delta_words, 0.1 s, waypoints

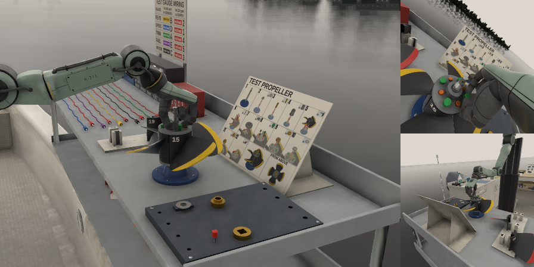R -51 417 1232, 8 100 4, 89 -9 44, 2, tips 22 40 128, 25 69 130, 8 54 76, -14 52 68. Base. Camera 1466, 0 33 94, 100 -1 0

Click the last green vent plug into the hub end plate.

R down 15 tipaway 1 tipright 1 close 2t504521490i504480488m500500500r500500499 B499500500
